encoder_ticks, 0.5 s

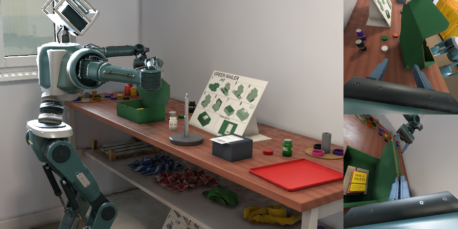R joints 82 66 -79 128 74 -27 -47, 467 -92 245, 55 76 -36, 55 0 84, 2. L joints 91 36 -88 56 139 -88 -87, 560 163 192, -19 -74 -65, -96 27 -3, 66. Torso joints 395. Base. Camera -777 -2150 577, 53 82 -22, 84 -55 1
2980,2796,1151,3501,2892,1743,1512,2,3083,2463,1044,2684,3626,1048,1057,66,395,0,0,2048

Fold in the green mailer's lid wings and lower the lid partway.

2978,2796,1149,3499,2897,1746,1510,0,3077,2541,1054,2841,3612,1128,1111,66,395,0,0,2048
